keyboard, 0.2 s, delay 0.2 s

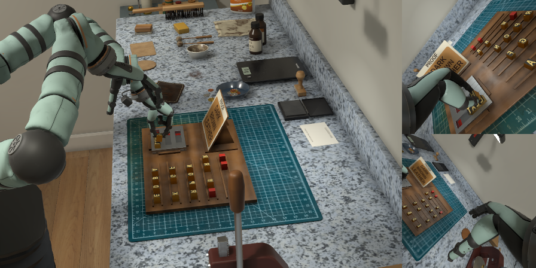R -181 625 1247, 0 100 0, 96 0 27, 81, tips 13 -10 103, 18 89 104, 3 90 105. L -169 882 1585, -17 99 -2, -98 -17 -9, 5, tips 13 -27 104, 13 -50 106, 6 -38 53. Base. Camera 952, -3 49 87, 100 6 0

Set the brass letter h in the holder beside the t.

L> a2 f2 w14 x5
